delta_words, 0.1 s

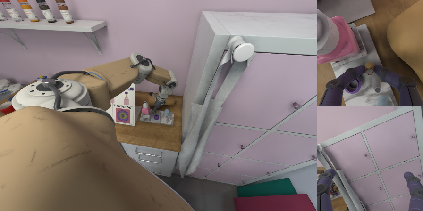R 464 222 -124, 17 7 98, 90 40 -18, 126, tips 0 -74 146, 0 74 147. L -24 623 539, -27 95 15, 48 0 88, 13, tips 0 14 145, 0 -15 146. Base. Head 49 47. Camera 673, 0 73 68, 100 0 0

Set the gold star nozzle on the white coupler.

R right 0 L left 1 up 35 tipnear 1 cw 6 close 13t500487494i500521491 B500500500 E499500
